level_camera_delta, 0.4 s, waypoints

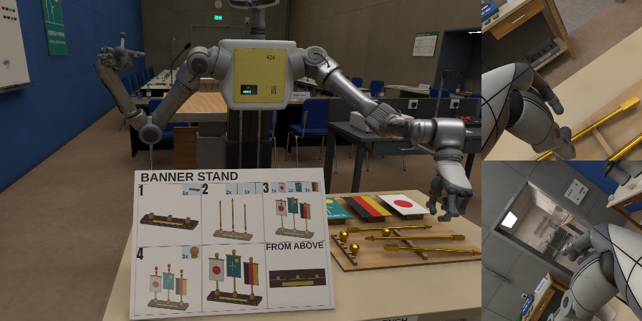R -376 2 1136, 78 -5 -62, -62 2 -78, 104, tips 9 -10 133, 25 112 135, 7 113 135, -11 113 131. L 516 392 773, -15 99 1, -1 -1 100, 10, tips 17 -32 122, 18 -69 124, 7 -47 80, -11 -43 72. Base. Camera 509, 1 31 95, 100 -2 0

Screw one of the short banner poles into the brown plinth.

R499500500500500500500 L514536500499495494499t500500500i500500500m500500500r501500500 B500500500
